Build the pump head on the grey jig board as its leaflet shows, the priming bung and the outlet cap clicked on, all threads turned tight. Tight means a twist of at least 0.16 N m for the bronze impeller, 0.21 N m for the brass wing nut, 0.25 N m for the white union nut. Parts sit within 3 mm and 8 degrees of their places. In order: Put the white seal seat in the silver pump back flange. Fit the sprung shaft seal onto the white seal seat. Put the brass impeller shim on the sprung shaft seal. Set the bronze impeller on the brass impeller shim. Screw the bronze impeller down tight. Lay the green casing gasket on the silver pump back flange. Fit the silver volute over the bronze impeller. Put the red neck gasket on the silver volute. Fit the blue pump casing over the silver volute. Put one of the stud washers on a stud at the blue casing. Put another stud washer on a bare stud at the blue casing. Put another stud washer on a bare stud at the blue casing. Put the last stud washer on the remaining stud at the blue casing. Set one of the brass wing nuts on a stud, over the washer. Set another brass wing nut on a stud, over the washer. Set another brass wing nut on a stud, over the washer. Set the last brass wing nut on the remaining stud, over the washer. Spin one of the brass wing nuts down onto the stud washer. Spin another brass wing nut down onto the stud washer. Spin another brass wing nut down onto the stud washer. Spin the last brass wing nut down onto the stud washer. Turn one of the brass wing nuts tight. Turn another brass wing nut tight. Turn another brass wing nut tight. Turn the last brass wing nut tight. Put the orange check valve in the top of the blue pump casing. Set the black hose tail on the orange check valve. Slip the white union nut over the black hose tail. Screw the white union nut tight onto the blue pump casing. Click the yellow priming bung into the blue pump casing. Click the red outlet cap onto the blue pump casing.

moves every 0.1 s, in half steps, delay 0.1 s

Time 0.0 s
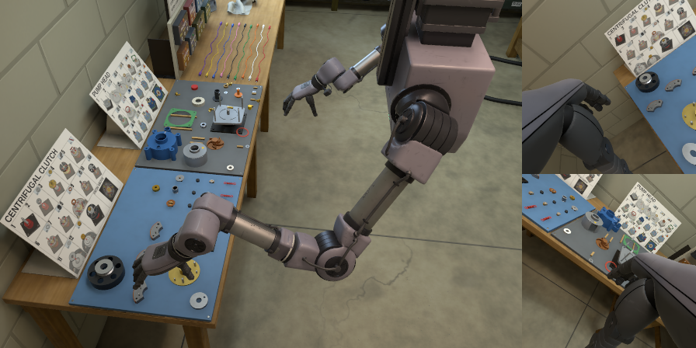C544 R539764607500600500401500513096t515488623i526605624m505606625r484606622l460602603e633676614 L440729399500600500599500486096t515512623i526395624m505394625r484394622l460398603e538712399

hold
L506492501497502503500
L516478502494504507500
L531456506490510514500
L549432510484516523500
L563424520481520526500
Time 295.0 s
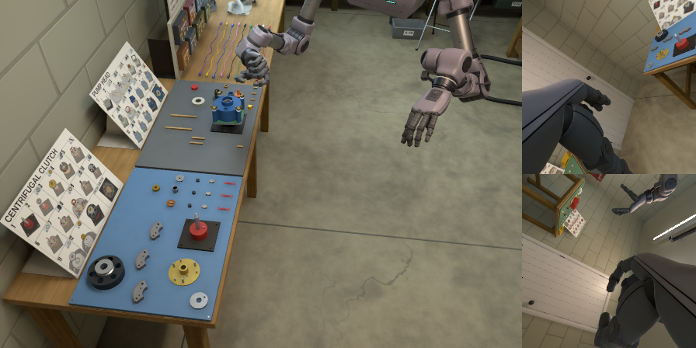C544 R488697556454500411586478455018t516523608i523570610m505544574r489540566l473538559e536721672 L611700493500594467577521560096t515512623i526395624m505394625r484394622l460398603e677708567

Rt537527500i503535507m500513535r500500519l500499508
Rt547546488i506559496m500559550r498529549l499509531
Rt533558472i505552488m500602521r494582544l491547543
Rt502555466i503532484m500588493r491599509l483581517
Rt490535477i502514489r493568484
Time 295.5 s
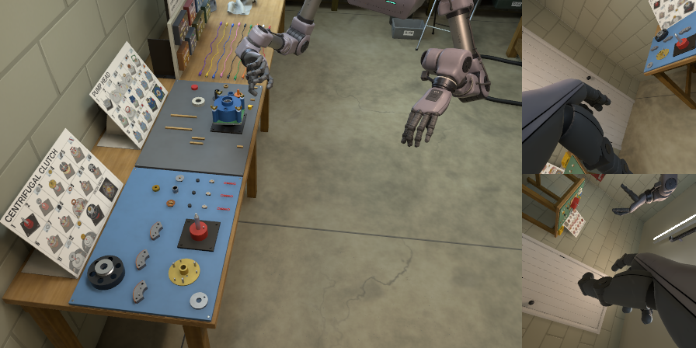C544 R488697556454500411586478455036t570578592i529632607m505624622r485595622l468566603e536721671 L611700493500594467577521560096t515512623i526395624m505394625r484394622l460398603e677708567

Rt491514491
Rt497499503i499490510m500492506r500503498
Rt496484510i495459526m500450519r502478513l502492506
Rt487470512i492428527m500409497r507427511l509458515
Rt474459506i492423511m500415462r508407474l515427493
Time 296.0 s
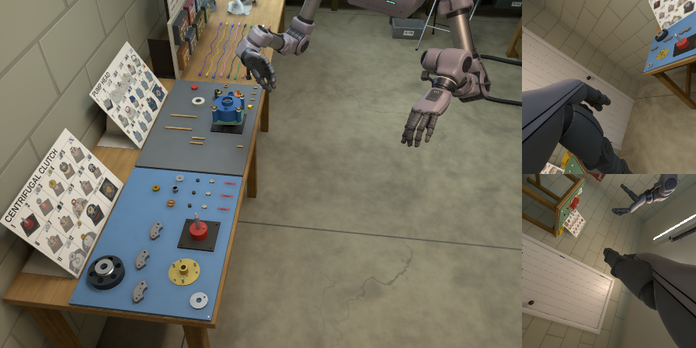C544 R488697556454500411587478455016t558596581i528625614m505630619r481633608l457616591e536721671 L611700493500594467577521560096t515512623i526395624m505394625r484394622l460398603e677708567

Rt470461497m500452450r505433449l513436465
Rt478474493r501476460l506467460
Rt488486494i500494498m500498490
Rt492495493i500502501r500500494
R500502502500502498500t493496496m500500499l500500496
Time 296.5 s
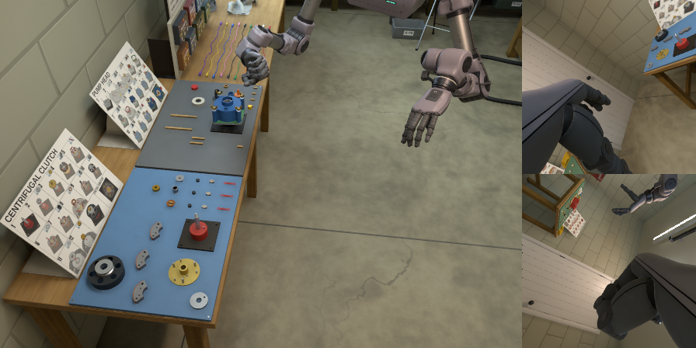C544 R488697556454500411587478455000t530548587i520539621m505543575r489540571l473538564e536721671 L611700493500594467577521560096t515512623i526395624m505394625r484394622l460398603e677708567

R498510514505508495500t494497495
R499522529512516493500t494496496
R497538551520528485500t494496495i501509504
R495550569526538478500t494496496i501510504
R494556579526544472500t495496496
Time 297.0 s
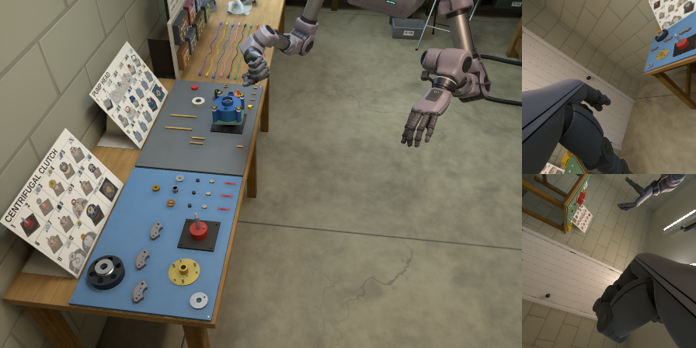C544 R487702563444511418579477443000t530545585i520536620m505543574r489540566l473538560e543724675 L611700493500594467577521560096t515512623i526395624m505394625r484394622l460398603e678708567

R492558580525548467500t495496497
R490562586524550465500t495496497i501512505
R489560584520548464500
R487560583514548460500i501513506
R487562583510548459500t496496497
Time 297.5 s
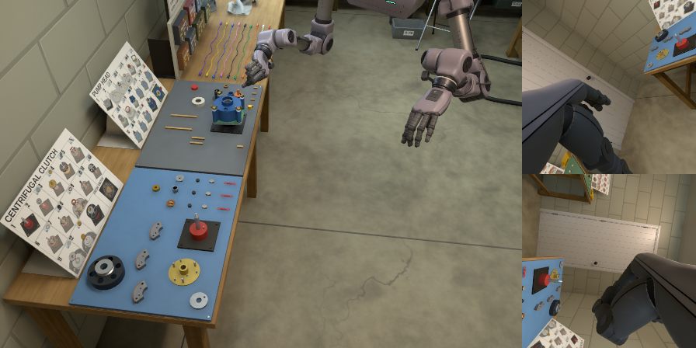C544 R484719586426547453540475412000t530544585i519535619m505543574r489540566l473538560e564727682 L611700493500594467577521560096t515512623i526395624m505394625r484394622l460398603e678708567

R487564583507550458500t496496496
R485564583502550459500
R484564585496548458500t499499498i500504501
R484564587492548459500t498500499i500502501
R481566590490548460500
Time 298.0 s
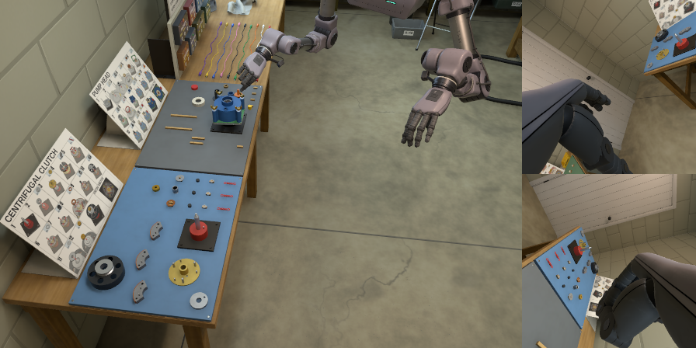C544 R480737610437577485488472405000t526541581i520548625m505543574r489540566l473538560e568726695 L611700493500594467577521560096t515512623i526395624m505394625r484394622l460398603e678708567

R481566588485548461500t498501499i500501500
R483568591478548463500t498501499
R483566591475548467500t497501499
R486564587473546470500t498501499i500498500
R486562579473542477500i500497499
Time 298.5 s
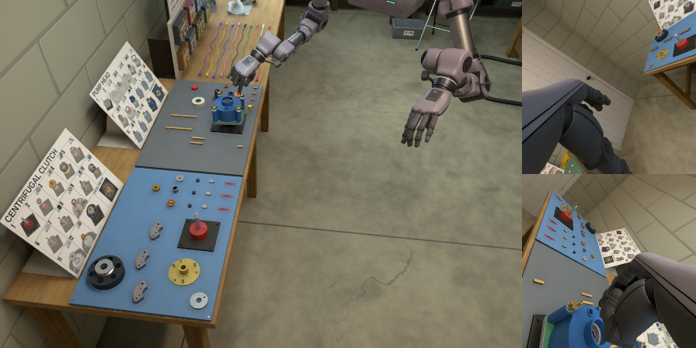C544 R476758638467594492435471430000t522542581i521548625m505543574r489540566l473538560e558715724 L611700493500594467577521560096t515512623i526395624m505394625r484394622l460398603e678708567

R491554558479530484500i500498500
R495544536486518490500t499501500i500501500
R497532518493510494500i500501500
R498518508
R499508512i500502501
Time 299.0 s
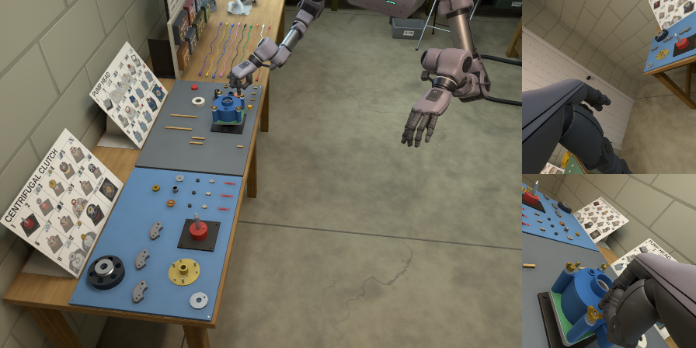C544 R475769649475596485419471448000t521543581i520545624m505543574r489540566l473538560e557711730 L611700493500594467577521560096t515512623i526395624m505394625r484394622l460398603e678708567

R504502524i500502501
R520500528
R535500517
R538500495
R533500477
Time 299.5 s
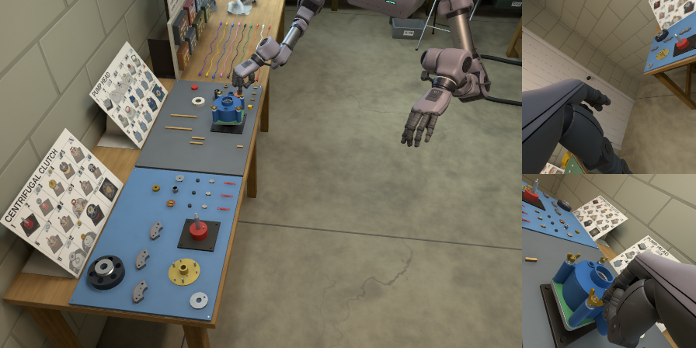C544 R479770654475596485419471449000t521544581i521550626m505543574r489540566l473538560e560709734 L611700493500594467577521560096t515512623i526395624m505394625r484394622l460398603e677708567

R515500456i500496499
R497498456i500497499
R487486478
R486476505i500503501
R476482521
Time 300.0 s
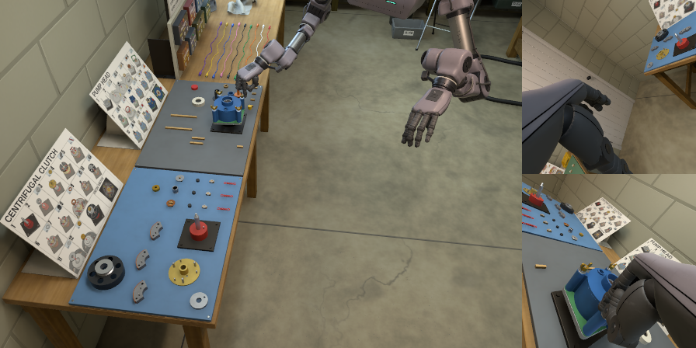C544 R481769647476596485419471449000t521544581i520542623m505543574r489540566l473538560e563713728 L611700493500594467577521560096t515512623i526395624m505394625r484394622l460398603e677708567

R467494525
R472512520i500502501
R490524516i500502501
R514518516
R532506512i500502501
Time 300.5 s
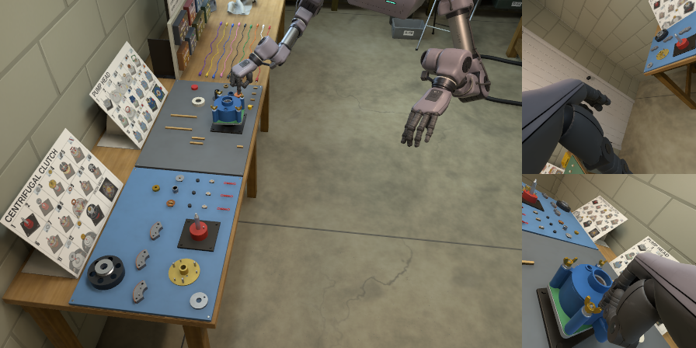C544 R475769652476596485419471449000t521543581i520545624m505543574r489540566l473538560e556709733 L611700493500594467577521560096t515512623i526395624m505394625r484394622l460398603e677708567

R538502495
R533502475i500497499
R515502458
R496500458
R490498473
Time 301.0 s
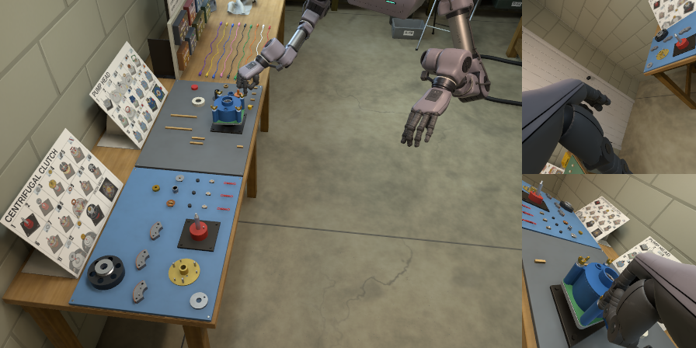C544 R482771650475596485419471449000t521544581i520545624m505543574r489540566l473538560e564712730 L611700493500594467577521560096t515512623i526395624m505394625r484394622l460398603e677708567

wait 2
Ri500503501
hold
Ri500504501
R497492503
R496480509
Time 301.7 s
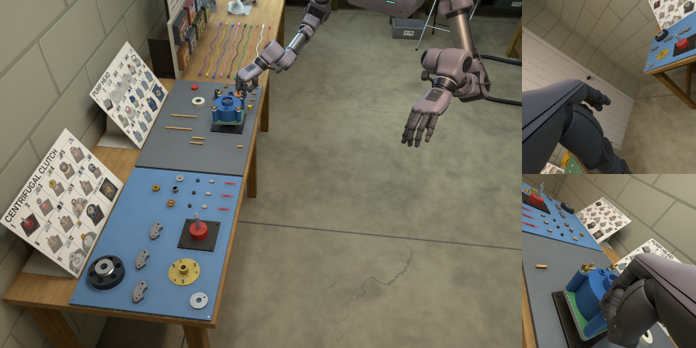C544 R481770646475596485419471449000t521544581i520545624m505543574r489540566l473538560e564714726 L611700493500594467577521560096t515512623i526395624m505394625r484394622l460398603e677708567

R485478519
R468484529i500504502
R464502536
R478522523i500501500
R503524513i500499500
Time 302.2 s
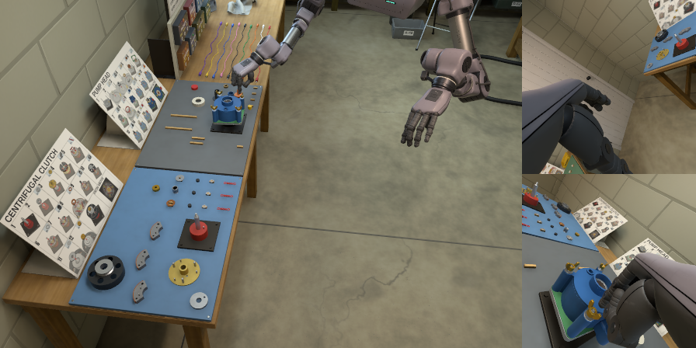C544 R476767651475596485419471449000t521544581i521549625m505543574r489540566l473538560e556709733 L610701493500594467577521560096t515512623i526395624m505394625r484394622l460398603e677708567

R523510514i500497499
R536502505i500498500
R537500485
R525500467i500497499
R503502455498500500500i500499500
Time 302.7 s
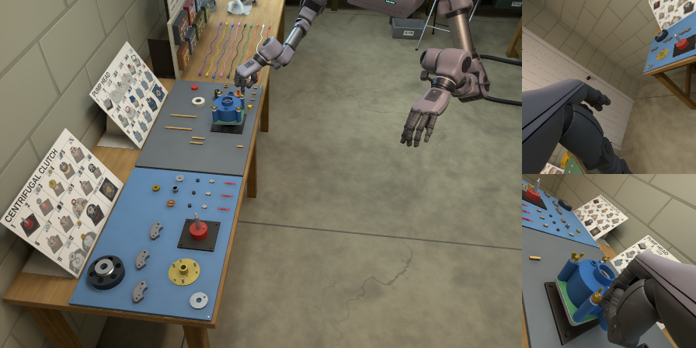C544 R481770653475596485419471449000t521544581i520548625m505543574r489540566l473538560e562709733 L610701493500594467577521560096t515512623i526395624m505394625r484394622l460398603e677708567

R488492466
R487478493
R484478514
R469488523
R467504523i500504501
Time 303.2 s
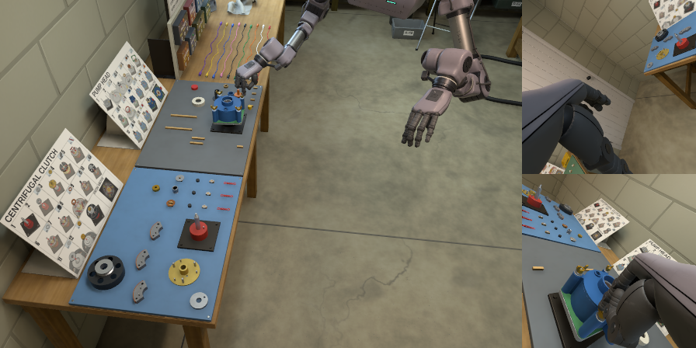C544 R480767648475596484419471449000t521544581i520544623m505543574r489540566l473538560e561712730 L611700493500594467577521560096t515512623i526395624m505394625r484394622l460398603e678708567

R479520519
R502522517i500501500
R525512517i500498499
R536502503
R539502485i500498500
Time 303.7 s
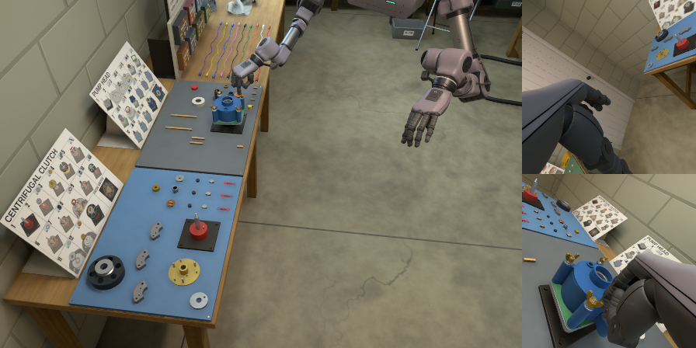C544 R477770653475596484419471449000t521544581i521550625m505543574r489540566l473538560e557708734 L611700493500594467577521560096t515512623i526395624m505394625r484394622l460398603e677708567

R525502467i500497500
R503502455i500497499
R490492466i500499500
R489478493i500500501
R482478514
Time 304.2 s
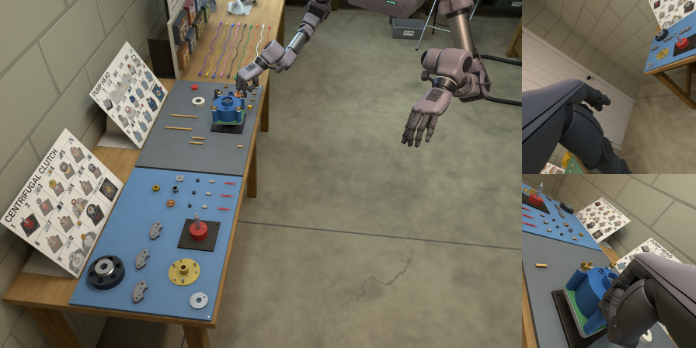C544 R481770647475596484419471449000t521544581i520542623m505543574r489540566l473538560e564713727 L611700493500594467577521560096t515512623i526395624m505394625r484394622l460398603e677708567

R469488523i500505502
R467504523i500503501
R477520517i500503501
R502522515
R525512517
